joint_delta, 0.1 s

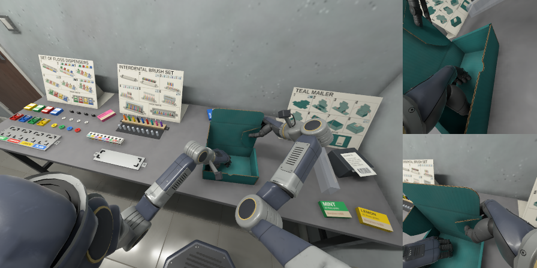R joints -31 47 51 81 13 -91 -8, 585 -49 181, -12 65 -75, 99 16 -1, 8, tips 15 38 122, 21 59 124, 4 62 124, -12 60 121, -28 63 109. L joints 27 17 -49 93 23 -68 -17, 475 48 17, 1 0 -100, -76 65 -1, 71, tips 15 -3 125, 21 -90 125, 4 -90 125, -13 -91 121, -27 -92 108. Torso joints 582. Base. Camera 104 23 662, 64 20 -74, 30 -96 0

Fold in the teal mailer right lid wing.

R500505497492497505503498t500499500i500496499m500500500r500497499l500497500 L503491499481500518490497t501494501i500499500m499492502r500500500l499499500 T499 B500500500
